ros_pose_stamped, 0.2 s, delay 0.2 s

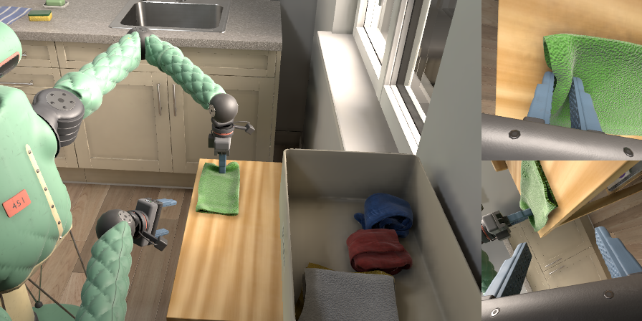R 433 164 59, 21 85 -48, -11 -46 -88, 74. L 478 489 17, 2 -8 -100, 26 -96 8, 19. Camera 897 -751 933, -23 79 -56, 96 29 3
right_pose: {position: {x: 0.4332, y: 0.1638, z: 0.0588}, orientation: {x: -0.853, y: 0.103, z: -0.060, w: 0.508}}
right_gripper: {position: 0.0739}
left_pose: {position: {x: 0.4782, y: 0.4888, z: 0.0166}, orientation: {x: 0.990, y: 0.133, z: 0.004, w: 0.039}}
left_gripper: {position: 0.0187}

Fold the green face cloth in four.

right_pose: {position: {x: 0.4333, y: 0.1638, z: 0.0589}, orientation: {x: -0.853, y: 0.103, z: -0.060, w: 0.509}}
left_pose: {position: {x: 0.4804, y: 0.4806, z: 0.0140}, orientation: {x: 0.990, y: 0.134, z: 0.003, w: 0.040}}
left_gripper: {position: 0.0063}
